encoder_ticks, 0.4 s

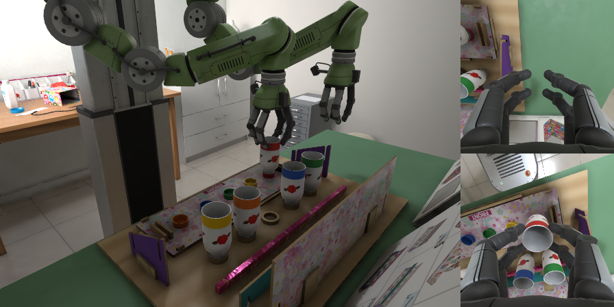R joints -48 5 36 68 127 138 100, 388 139 963, 0 0 -100, 26 97 0, 36, tips 19 -26 146, 18 26 146, -18 27 146, -18 -25 146. L joints 20 0 35 84 105 165 -5, 466 340 999, 0 0 -100, 0 100 0, 19, tips 18 18 146, 18 -17 146, -18 -18 146, -18 17 146. Torso joints 839. Base. Camera 841 -478 1257, -64 66 -40, 72 70 -1
1506,2105,2454,2817,3496,3622,3186,36,19,-26,146,18,26,146,-18,27,146,-18,-25,146,2278,2043,2441,3007,3245,3922,1987,19,18,18,146,18,-17,146,-18,-18,146,-18,17,146,839,0,0,2048

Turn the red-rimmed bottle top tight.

1507,2142,2369,2884,3476,3652,3676,34,19,-25,146,18,25,146,-18,26,146,-18,-25,146,2278,2043,2441,3007,3245,3922,1987,19,18,18,146,18,-18,146,-18,-18,146,-18,18,146,839,0,0,2048
